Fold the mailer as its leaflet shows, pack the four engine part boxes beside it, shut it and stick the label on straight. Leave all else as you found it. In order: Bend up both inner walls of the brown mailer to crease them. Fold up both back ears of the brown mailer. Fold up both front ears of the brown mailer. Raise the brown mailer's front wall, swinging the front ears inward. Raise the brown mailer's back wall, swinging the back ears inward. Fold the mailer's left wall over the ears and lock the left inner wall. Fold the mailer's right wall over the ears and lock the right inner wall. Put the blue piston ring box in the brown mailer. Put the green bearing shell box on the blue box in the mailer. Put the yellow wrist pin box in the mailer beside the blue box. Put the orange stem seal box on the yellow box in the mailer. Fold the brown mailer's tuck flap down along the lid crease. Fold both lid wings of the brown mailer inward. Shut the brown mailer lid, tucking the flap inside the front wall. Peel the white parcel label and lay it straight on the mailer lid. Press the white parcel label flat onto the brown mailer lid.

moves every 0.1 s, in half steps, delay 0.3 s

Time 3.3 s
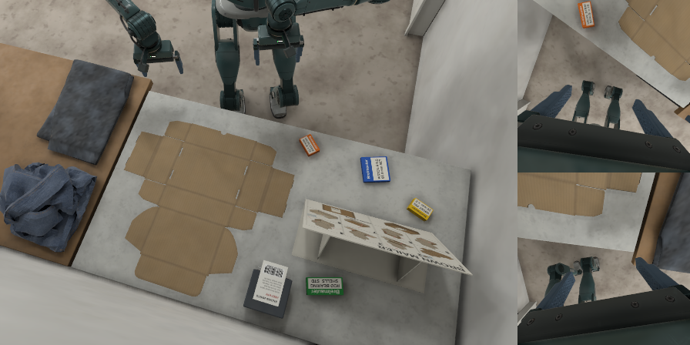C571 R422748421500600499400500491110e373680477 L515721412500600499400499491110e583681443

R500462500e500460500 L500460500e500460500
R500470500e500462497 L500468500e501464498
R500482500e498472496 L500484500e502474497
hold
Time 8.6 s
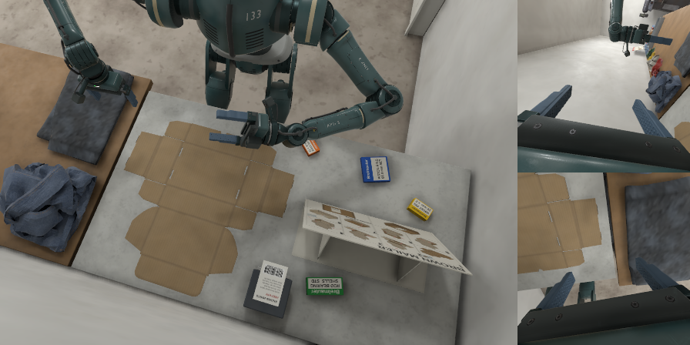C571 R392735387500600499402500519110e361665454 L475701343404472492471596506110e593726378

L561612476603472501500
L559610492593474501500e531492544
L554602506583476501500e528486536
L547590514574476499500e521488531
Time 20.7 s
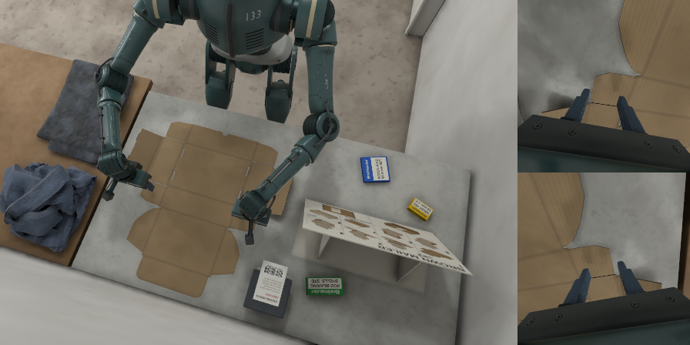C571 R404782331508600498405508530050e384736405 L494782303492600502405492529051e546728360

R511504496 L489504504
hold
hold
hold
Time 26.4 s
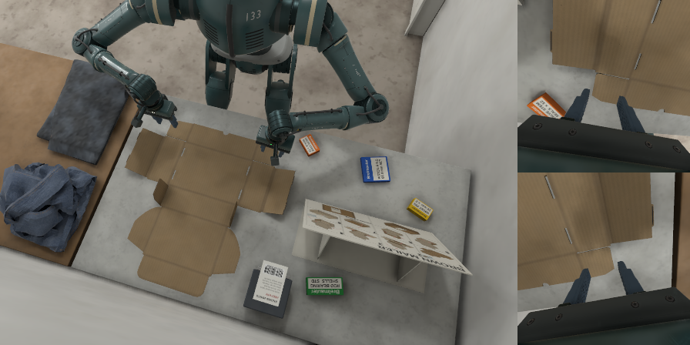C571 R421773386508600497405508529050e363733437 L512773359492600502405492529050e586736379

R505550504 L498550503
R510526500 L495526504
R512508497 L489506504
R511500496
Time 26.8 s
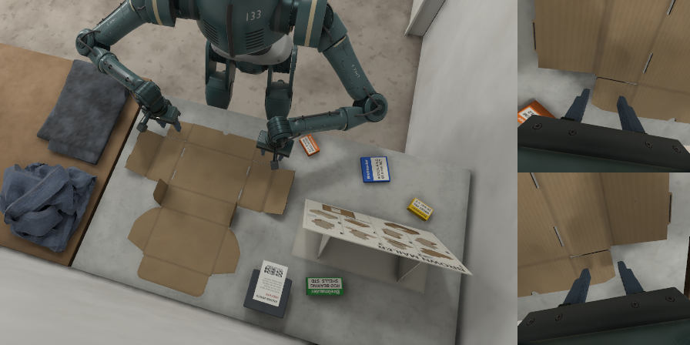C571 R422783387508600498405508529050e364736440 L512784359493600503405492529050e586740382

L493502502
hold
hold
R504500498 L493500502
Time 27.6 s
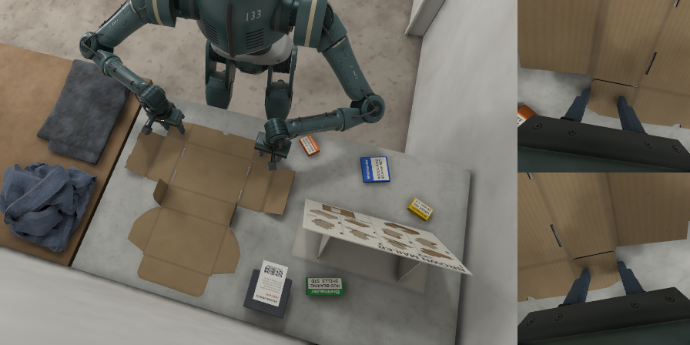C571 R424787387508600498405508529050e366738439 L510787360493600502405493529051e585741382

R515462497498498496500 L485462503501500506500
R503484500497498488500 L497482500503500512500
R486512505495500481500 L514510495505500519500
R484530505495500481500 L515528497507500518500
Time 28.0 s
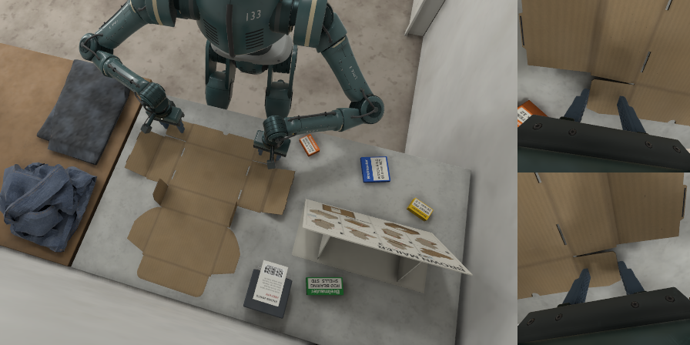C571 R425782387506600498405507530051e366738437 L510782360494600502404494529052e584741380

R493532502495500486500 L507530498505500514500
R507520498498500493500 L493520502503500510500
R515504497 L486504505
R512492497 L485492503
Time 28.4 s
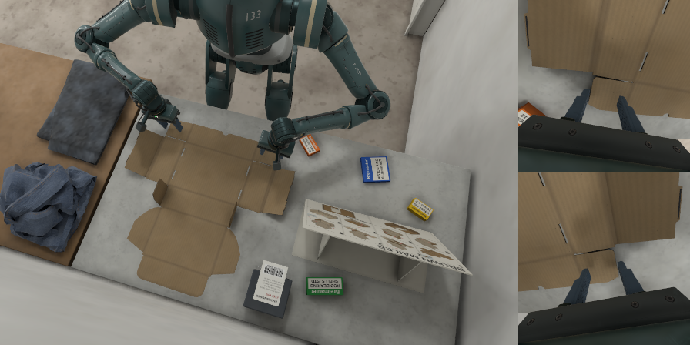C571 R423783387517598495406518529050e363734444 L511783360484599505406483528050e589740384

R511482496500500497500 L486482505
R515472497498500493500 L484472505501502506500
R519466495496500489500 L481466505504502511500
R526462492495500484500 L475462509505500516500
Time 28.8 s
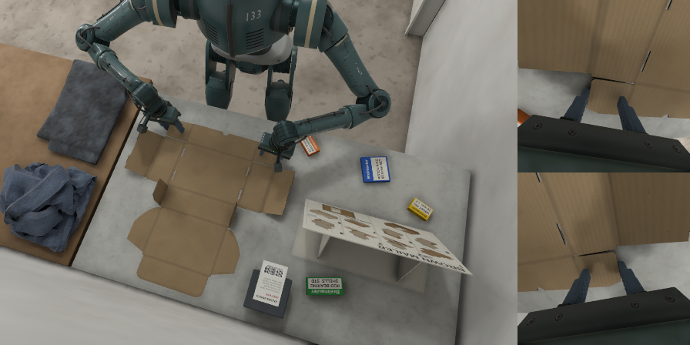C571 R425785387519598494406520529051e363735444 L510785360481598506406480528052e590740385

R533460490493500480500 L467460513505500519500
R541462489493498477500 L459462514506500522500
R543464487495498481488 L457464513507500520487
R541468486497500488500 L457468513505500514500
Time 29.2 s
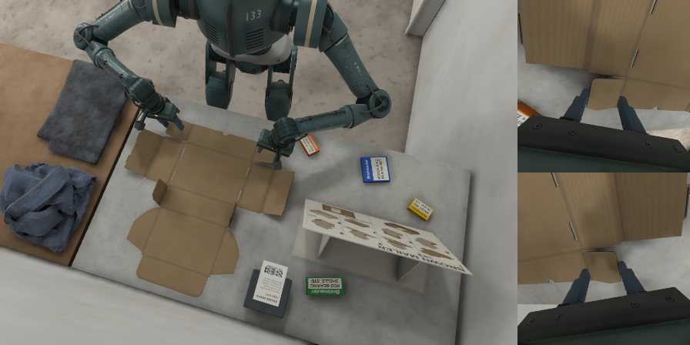C571 R426778386523597493407524529052e362733444 L508778360476597507407475528052e590739384

R543476487499500494481 L457474513501500506476
R545488487 L455488513
R549498485 L452500513
R552514485 L448514515
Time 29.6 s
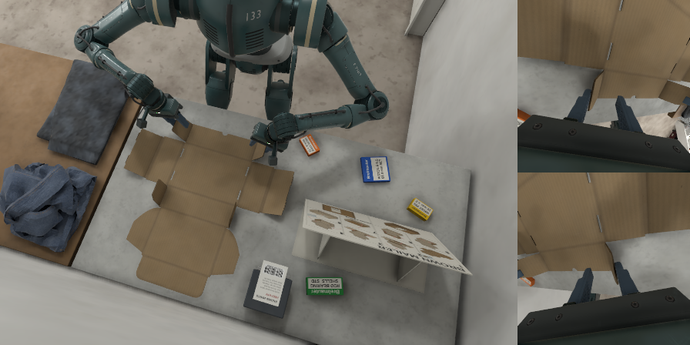C571 R435770383536593489411537527038e363735441 L500770363464593511411462527041e587740383

R553528483 L447526517e457518487
R547536485 L453538515
R539542489 L463544512
R529546492 L473546509
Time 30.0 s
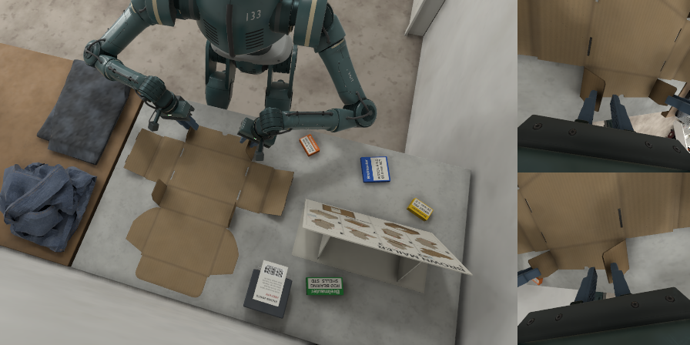C571 R446770380536593490411538527026e370741431 L489770366464593511411462527026e578744378

R519544495 L480544507
R510534497 L489532504
L497514500
R491470498499502504500 L507470490498506496500
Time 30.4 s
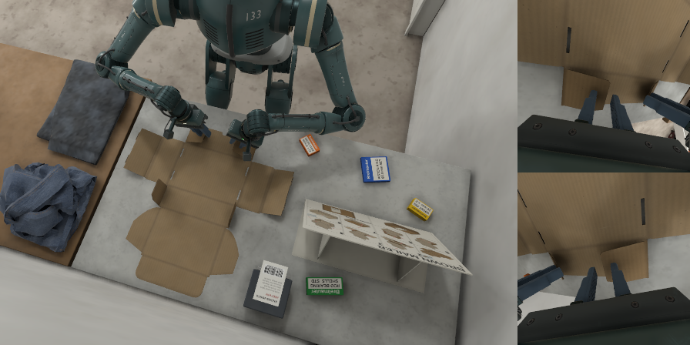C571 R454779378536593490411538527026e377748427 L480779369464593511411462527026e571748378

R480428497503500510504 L515434481492514491540
R469408501504500518500e492456448 L515422477481534488540
R463416512505500526506e487442442 L514434475474552485540
R457440520501502531500e483438454 L514448475469562484540
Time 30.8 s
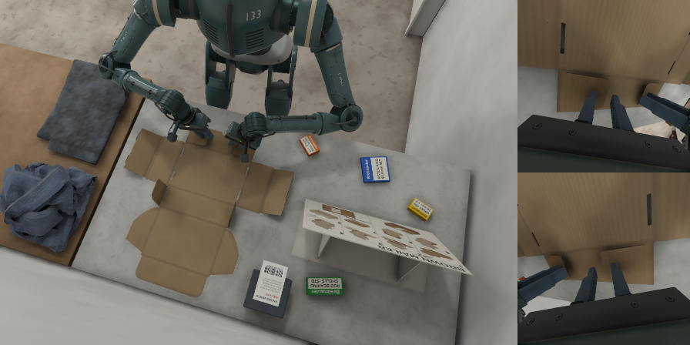C571 R455780377535593489411536527026e378749427 L480781369465593511411464529026e570748378

R450466525497502533500e478442473 L511460476468564483540
R448484528494502534500e478448486 L512466474468564483540e488440463
R452494526493502532500e480456493 L515468471469564484540e501432466
R471498518494500521500e490474497 L517470465469564484532e505440474
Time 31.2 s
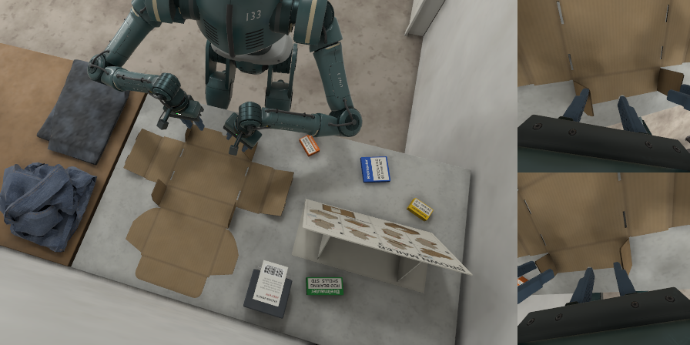C571 R447763379518598491406520528036e375737416 L483766363478597503424481562058e566738368

R491500505498500506500 L518474461469562484500
L519478459469562484500
L520480457469564484500
L520482455469564484500
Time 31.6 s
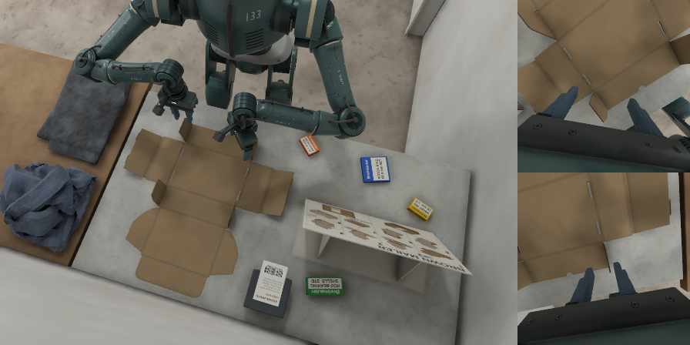C571 R438761385497599486404501529036e371728414 L486759357488599488462507592094e565725362

L517482458471560485500
L511488476482538491500
L503496492
hold
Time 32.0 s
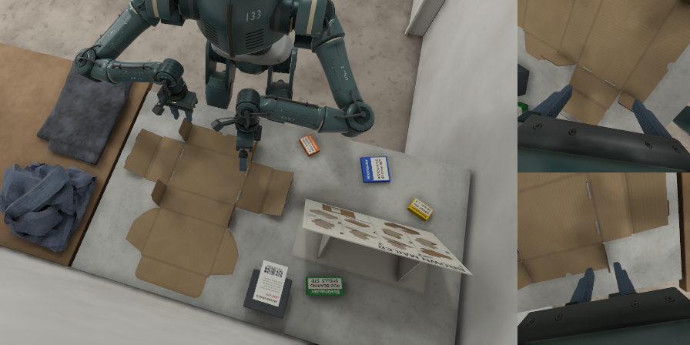C571 R438761385497599486404501529036e371728414 L490754348490595470510531595108e569718361

hold
R500538497484500505500e491498511
R496576495467502510500e490512525
R495584496463502512500e497530530 L500500500
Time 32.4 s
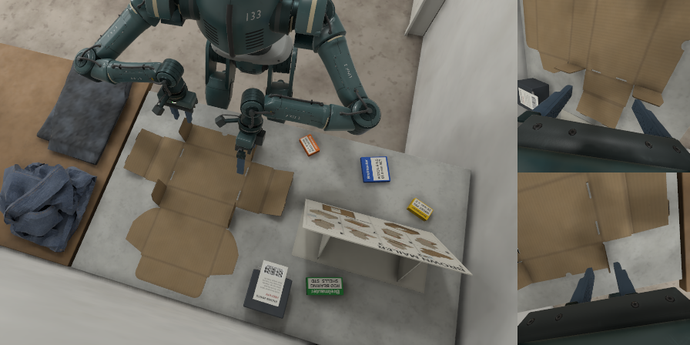C571 R438761385497599487404501529036e371728414 L491752344488593464527538589108e572716361

R498570496468500508464
R500540497481498505500
R500512500493500502500
hold
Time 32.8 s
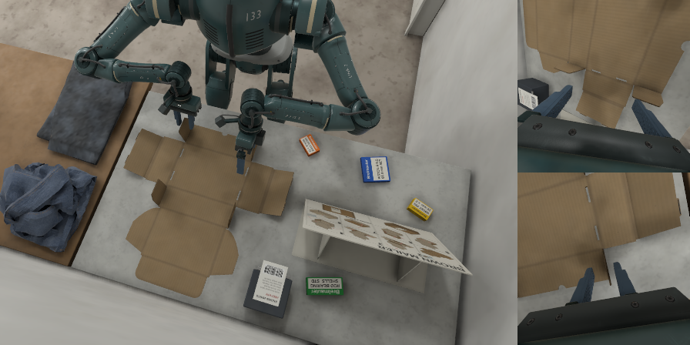C571 R437774384490595469405500530036e370731418 L491752344488593464527538589108e572716361

hold
hold
R500498497503500500500
R498494493519500495500
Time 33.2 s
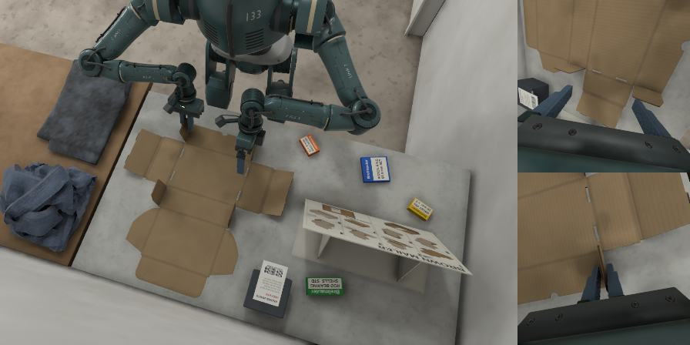C571 R437779384488591461405500530008e371734421 L491752344488593464527538589108e572716361

R496490489536500490500
R494488488545500487500
R494490485547500485500
R497490485547500485500
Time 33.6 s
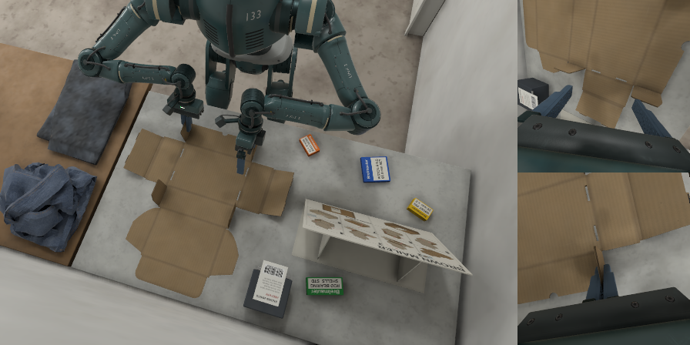C571 R437779383490594466404500530002e370733420 L492752344488593464527538589108e572716361

R497492485548500487500
R497494485549500485500
R495496486548500484500e519492469
R495498486547500485500e518480463 L501506508
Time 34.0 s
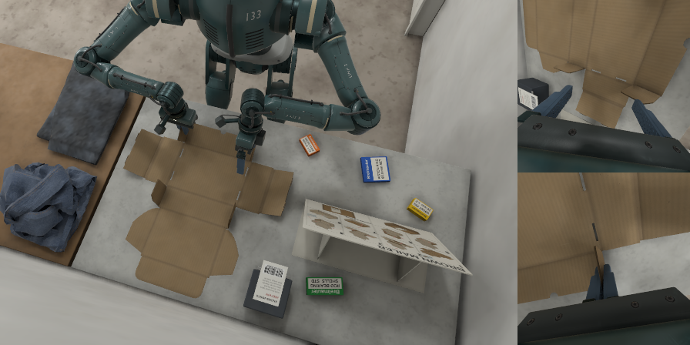C571 R436776380500600499404500529002e371729416 L492752344488593464527538589108e572716361

R495498484548500487500e523476457 L500512513
R495500481548500487500e530478455 L496524492
R495502481543500487500e531478456 L488534466
R495504486529500492500e526482467 L488532460
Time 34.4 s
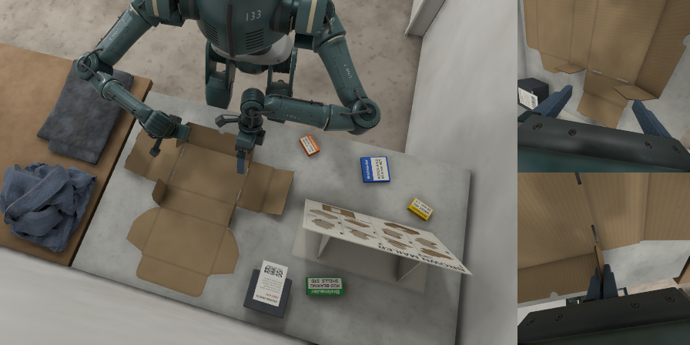C571 R435774376511594533404501529002e374727409 L492753345488593464527538589108e572716361

R497504488515500497528e517490481 L488524466
R495508484503500500500e511496489 L488518466
R491512478495500504500 L486522462
R491514475489500504500 L485526461
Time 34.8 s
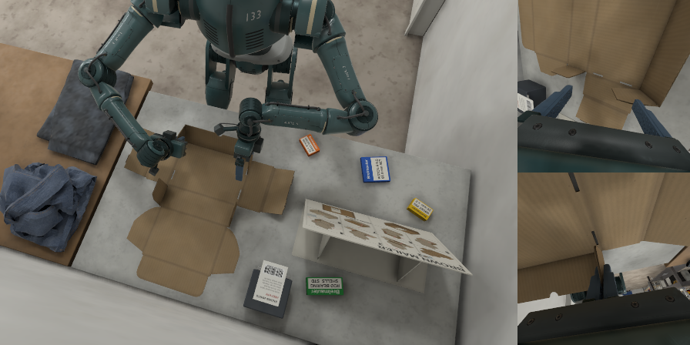C571 R434775372519579559404501529002e380722400 L490759340489593465527537589108e570719361

R493510477484500505500 L486526466
R491478465478502506500 L493520480
R485442451477502507500
R480430437477500507500
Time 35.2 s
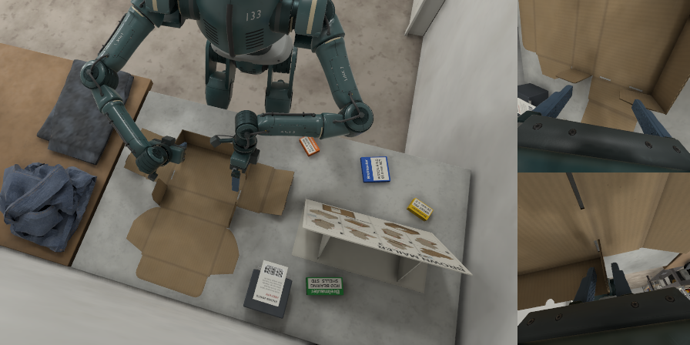C571 R432777368518580558404500529030e382722398 L487762332489593465527537589108e567719361

R479436429477500507500
R476452416477500507500
R472470408477500507500
R470488404478500506500e532474472
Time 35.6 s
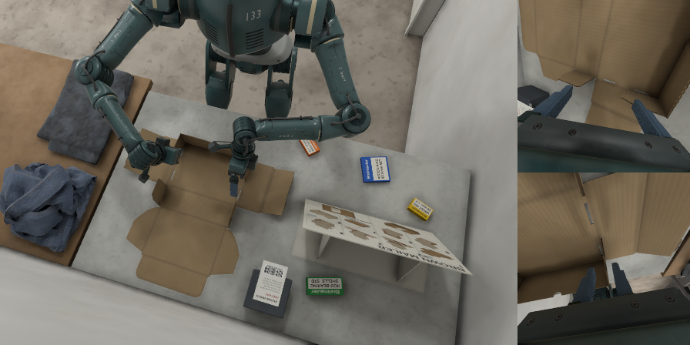C571 R429767358514589543405500530030e381715397 L486763330489593465527537589108e566720360

R470500401480500507500e542478469
R468510400480500507500e551484463
R469516408481500505500
R480512444
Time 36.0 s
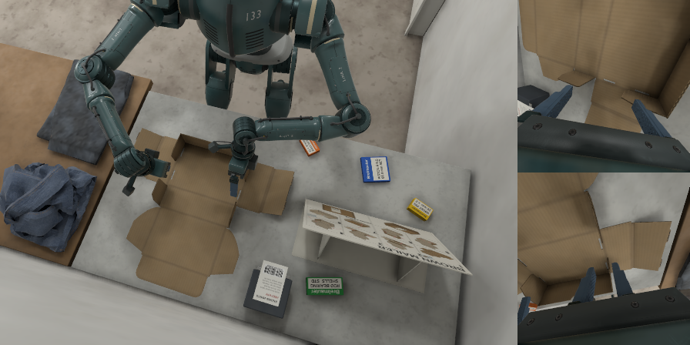C571 R423760339509596527405501530030e386709391 L486763330489593465527537589108e566720360

R493506480496498502500
hold
R500502500499500502500
hold
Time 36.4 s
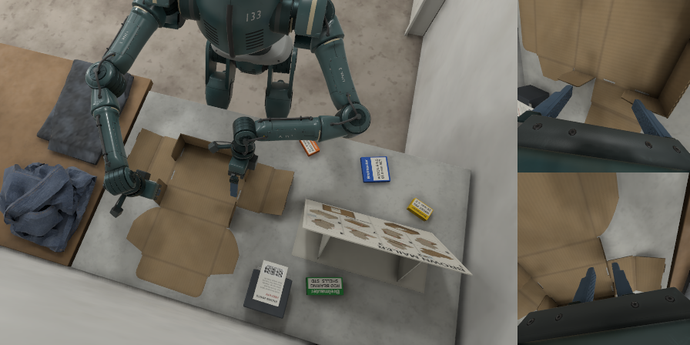C571 R417762321506599516405501530030e396706385 L486763330489593465527537589108e566720360

hold
R498534499
R497564500
R496568502
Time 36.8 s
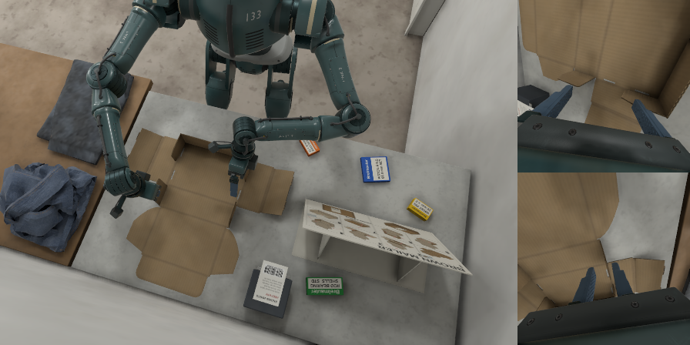C571 R417762321505599515404500529030e397706385 L486763330489593465527537589108e566720360

R497552500
R498530499
hold
hold
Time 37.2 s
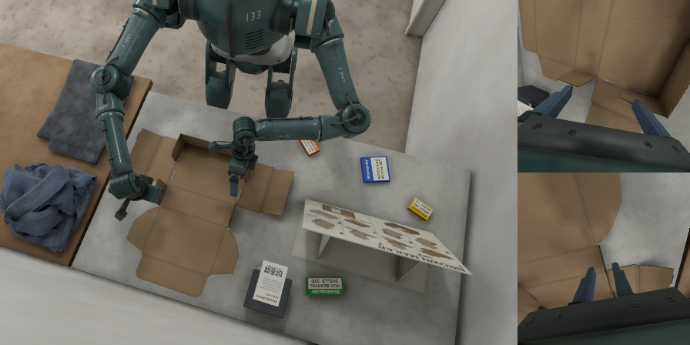C571 R416772321505599515404500530030e398711385 L486763330489593465527537589108e566720360

R500500500498500499492
hold
R500500500500500500492
R501500498500500500492
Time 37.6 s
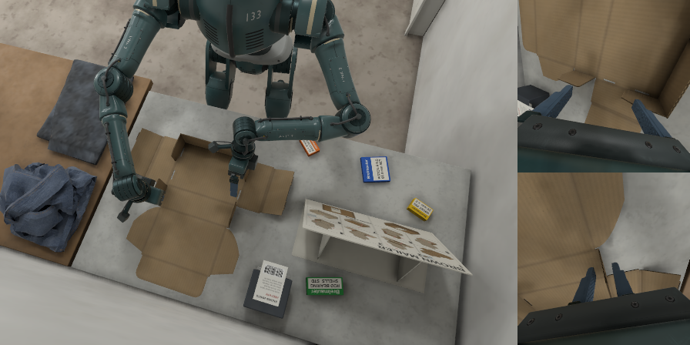C571 R416776321505599515404500530030e398713385 L486763330489593465527537589108e566720360

R501500498500500500492
R498502499500500500494
R498502499500500500496
R500500500500500500497
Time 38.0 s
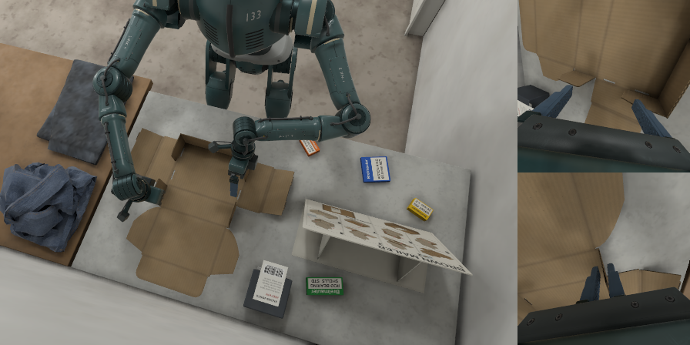C571 R416776321505599514404501530014e398713386 L486763330489593465527537589108e566720360

hold
L500508500
R497500500499500502500
R499494504485500506497
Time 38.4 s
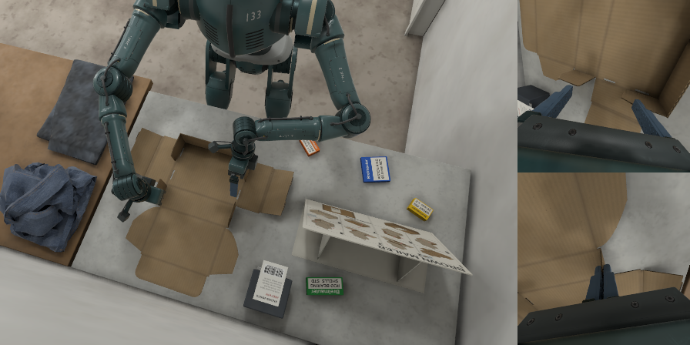C571 R417776321506599514404501529003e398713386 L486763330489593465527537589108e566720360

R501486508471500511500
R503484512465500513500e430486542
R505486514463500512500
R505486514463500512500
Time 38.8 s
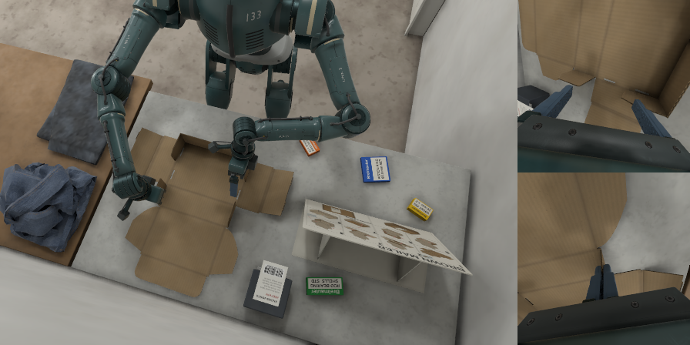C571 R417775322504599510405501530002e394713388 L486763330489593465527537589108e566720360

R506488515463500512500
R505488516460500512500
R507490518460500512500
R507492518463500512500
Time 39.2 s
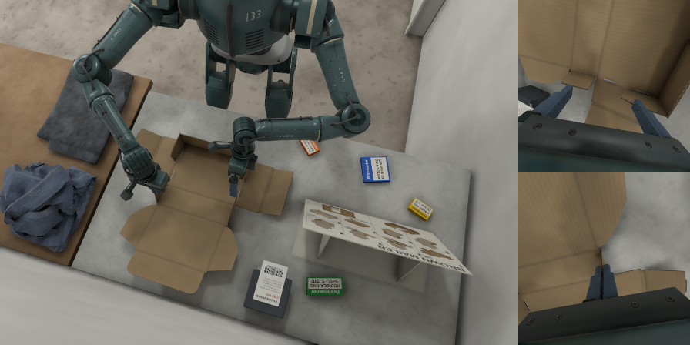C571 R418772325496599485405500530002e381711396 L486763330488593465527537589108e566720360

R507492518463500512500
R508494519461498511500
R508496519463498509500 L502510501501500498500
R508498519464500510500 L505514504511500496500
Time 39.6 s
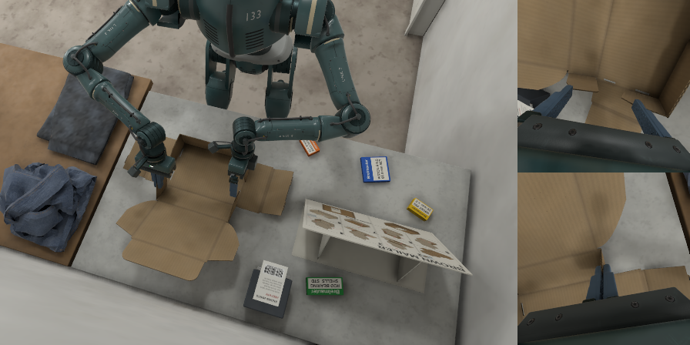C571 R420770329487590458405500530002e374712403 L486763329488593465527537589108e566720360

R509498517465500509500e495516514 L508520506520500493500
R507498510477500507500e497510508 L506524505525500491500
R500498503490500503500 L503524502523502493500
L502518501515502497500
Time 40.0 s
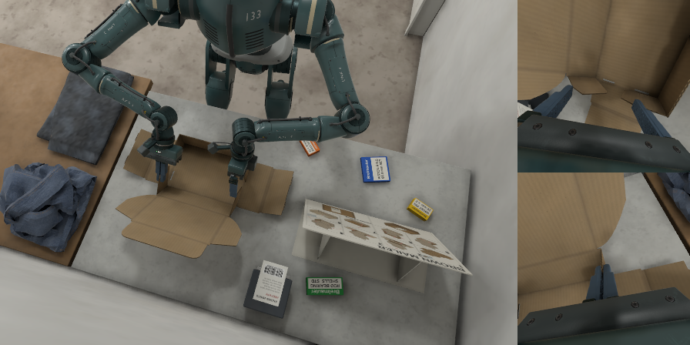C571 R422769334480574436405500530002e370716409 L486764330490594468527534590107e565720360

hold
hold
L502510504498500499500
hold
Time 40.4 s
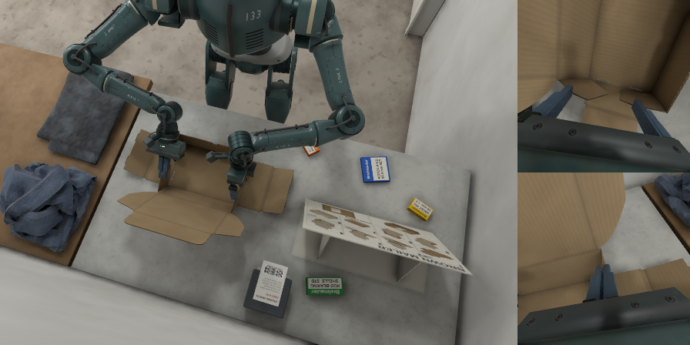C571 R422769336479568430404500529002e370717410 L486766329494598484529517594108e562720359

hold
R503500502497500500524 L502512514501498498473
R507500510497498500500 L500514523504496498460
R509498517504498498500 L502516524507498498460
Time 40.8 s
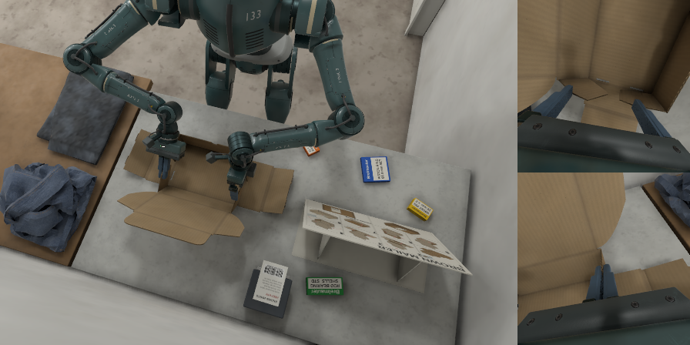C571 R422769336479568430404500529002e370717410 L487766329494598484529517594108e562720359

R508492519514500495500 L505520524510500497460
R506464522512500494500 L509526525515500497464
R501442528509500495509 L508530526519502495464
R481452538522500494500 L509534522523500493500
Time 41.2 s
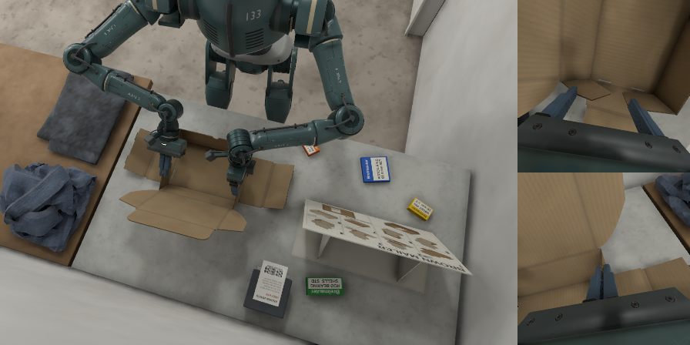C571 R423769338480568430404500528002e370717410 L486766332495599484527517595088e561720359

R460474545537502491500e472456534 L508534516526500492500
R451492548545502487500e471460541 L507532510520500493500
R447504545548500487500 L507528508514500495500
R447510543548500487500
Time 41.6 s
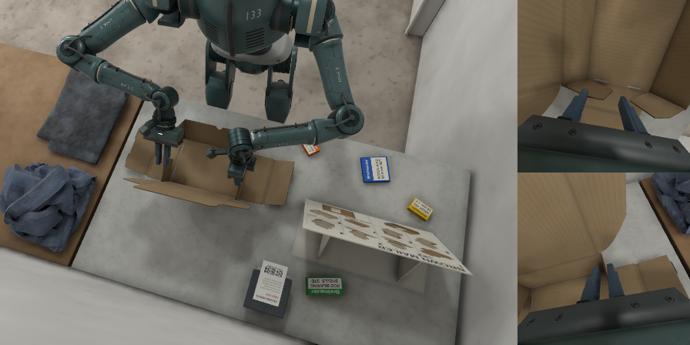C571 R423759345482576438404500528014e366711413 L487766336497600492528509596050e561720359

R446510544548500487500
R442512549547500485500
R437520550544500486500 L502512501
R431534540531500489500
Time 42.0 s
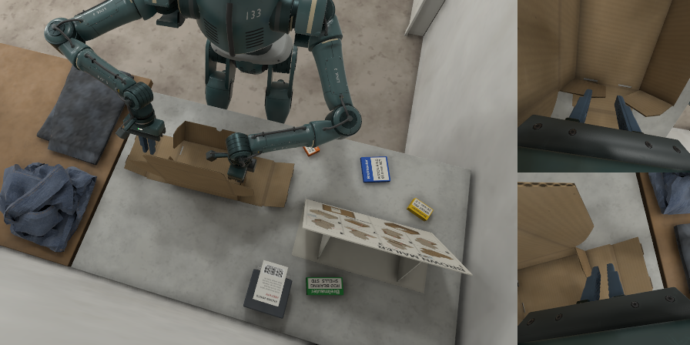C571 R412759355490594467404500528014e361705422 L488769338499600500528500596042e560721359

R427548532516500492500
R426556527508500493500
R431556520
R457536513
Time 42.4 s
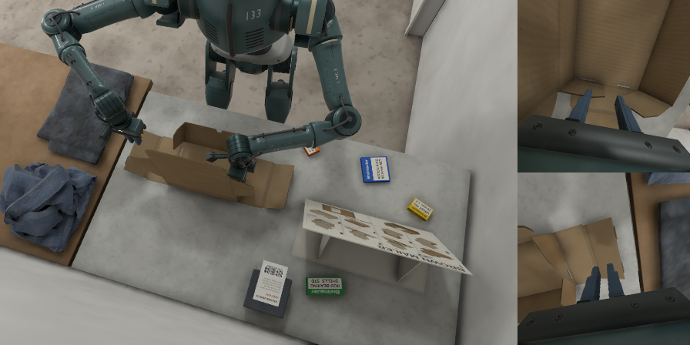C571 R398763365500600496404501528014e357704430 L488769338499600500528500596042e560721359

hold
hold
R500500497500500500500
R500502497
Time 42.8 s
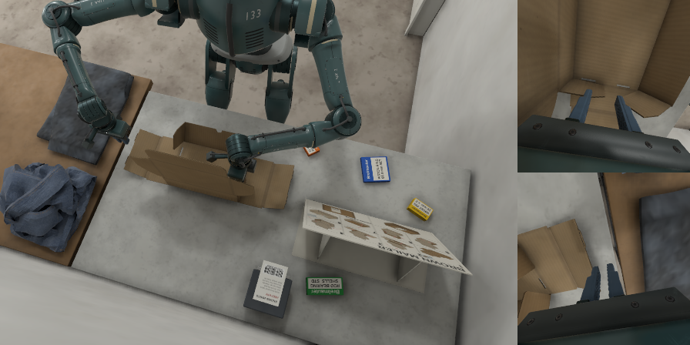C571 R385773370504600499404504528014e355706438 L488769338500600500528500596042e560721359

R504498498499494502540
R516482499495470506540
R529462502493444512540
R536456502491430515539e499480494
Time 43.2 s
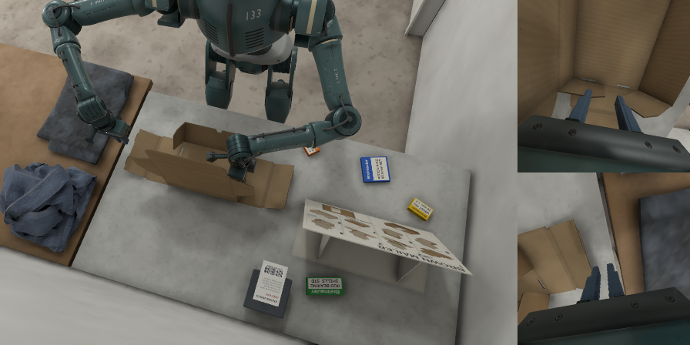C571 R384773370504600499404504528014e355706438 L488769338499600500528500596042e560721359

R542458502491428515500e500484493
R549462502491428515500e502490491
R560470504492428517500
R576480503491430518500
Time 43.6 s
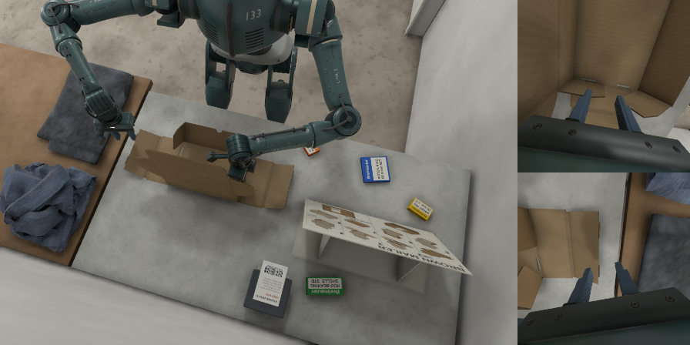C571 R390767371497600494400496493045e355704438 L488769338499600500528500596042e560721359

R592490502491432515500
R599494503491432515500
R599496503491432515500e528502431
R596496503492434514500e531496430
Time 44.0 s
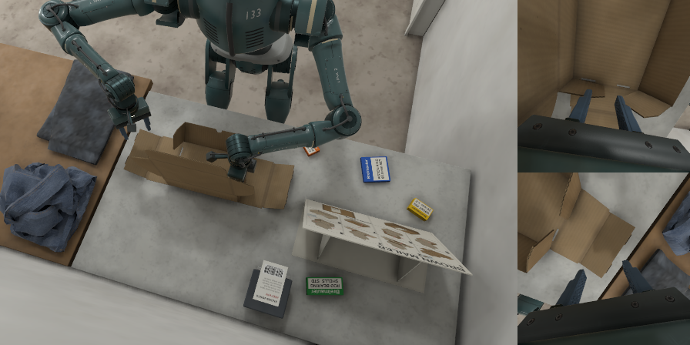C571 R403760372490598482420481443066e356703434 L488769338499600500528500596042e560721359

R589498503493440512500
R554498501495464509500
R517500501
hold
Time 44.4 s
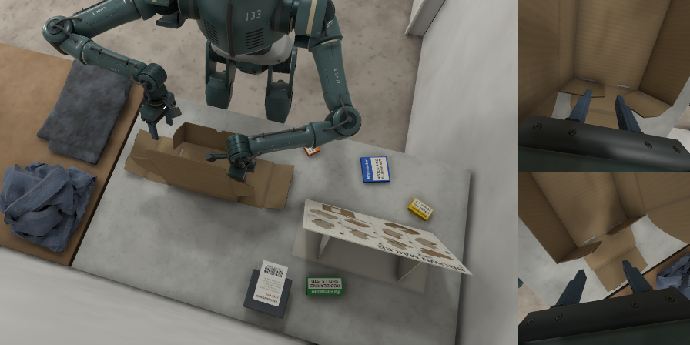C571 R425758373490595470461469414066e362703419 L488769338499600500528500596042e560721359

R498502499
R500502497501500498500
hold
R499508494 L501512498501498498478
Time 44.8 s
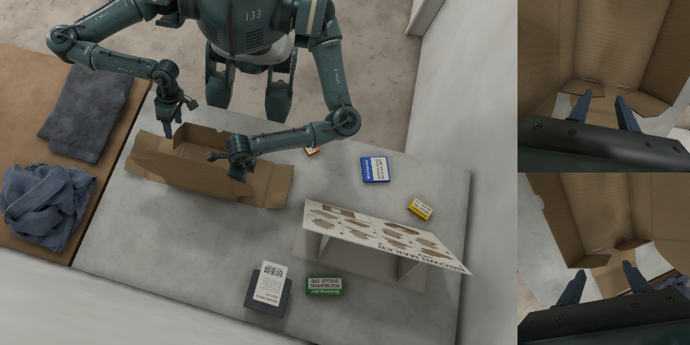C571 R431758373491594467477465409066e365703413 L488769338499600500528500596042e560721359

R498520486 L499512494497494500500
R495524476 L499512492494494501500
R494516472503500500500 L499512489493498502500
R493510470507500498500 L499512492494500501500
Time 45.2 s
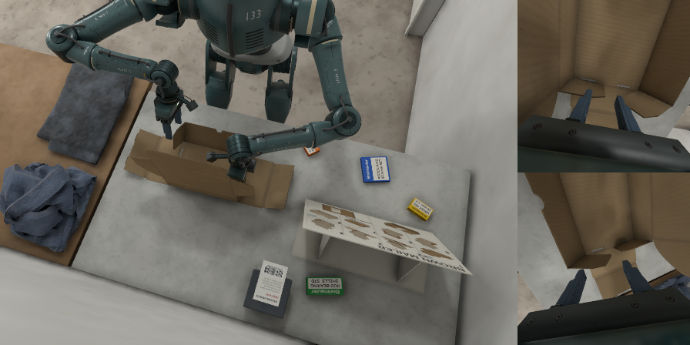C571 R431759373492594467476466409066e365703414 L488769337499600499528501596037e560721359

R493512467512500497500 L500512493
R491518465519500495500 L501510496500498500500
R491522465525500494500
R492528468528500494500
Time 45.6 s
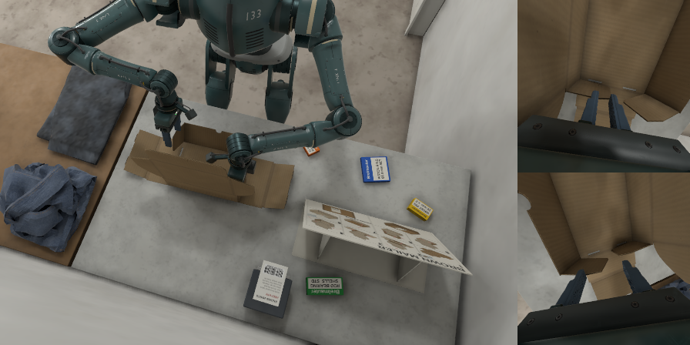C571 R430762367493595469476468408066e366705413 L487769335498600493526507596020e560721359

R494530472528500494500
R495530481525500494500
R496528489519500495500
R498522496511500496500
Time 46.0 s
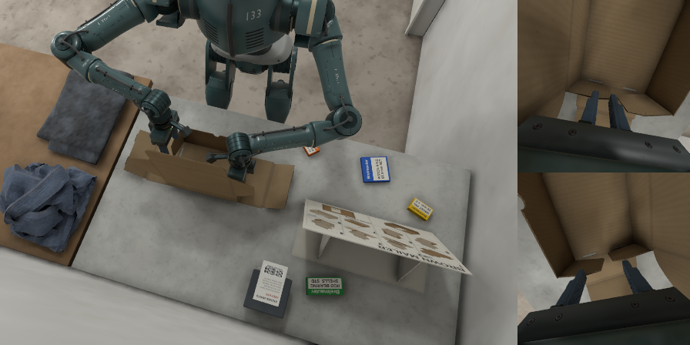C571 R428765360497599485475485404066e368705409 L487769335498600493525508597020e560721359

R500518500
hold
R501514506502500501500
R501514506
